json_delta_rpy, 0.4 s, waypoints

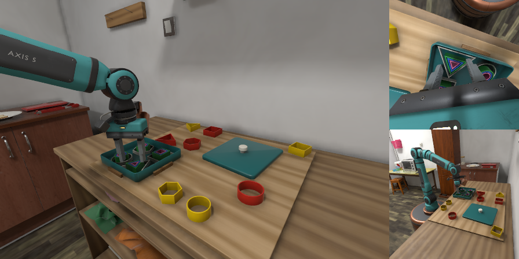R 528 -24 66, 0 0 -100, -60 80 0, 56. Base. Camera 304 -543 340, 65 68 -34, 71 -70 -5

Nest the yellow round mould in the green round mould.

{"arm": {"position": {"x": 8.6, "y": -167.9, "z": 10.6}, "rotation": {"roll": 0.0, "pitch": 0.1, "yaw": -0.1}, "grip": 0.61}, "base": {"forward": 0.1, "left": 0.0, "turn_left": 0.0}}
